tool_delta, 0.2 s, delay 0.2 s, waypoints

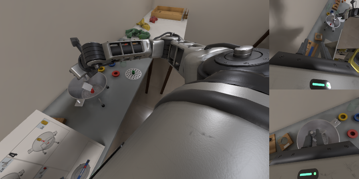R -255 320 351, -61 70 37, 52 0 85, 13. L -537 91 -87, 8 67 74, 99 0 -10, 40. Base. Head -46 52. Camera 514, 0 79 61, 100 0 0

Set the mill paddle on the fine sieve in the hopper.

R483500520500500500493 L500500500500500501500 B500500500 E500500
